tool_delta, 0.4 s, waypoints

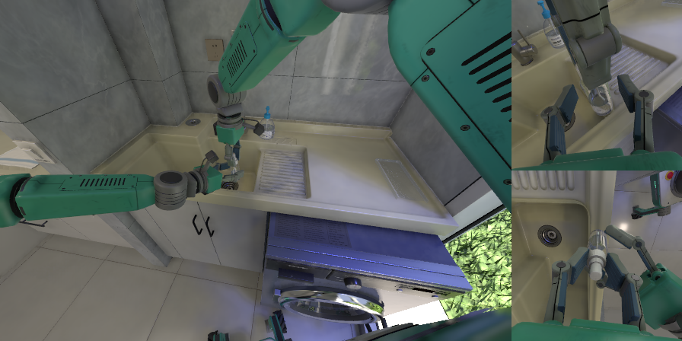R -70 352 432, 0 100 0, -33 0 -95, 23. L -74 390 427, 61 34 72, 76 0 -65, 54. Base. Camera 1421, 0 68 73, 100 0 0

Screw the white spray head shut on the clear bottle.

R525481500501500499477 L489501470500500500500 B500500500
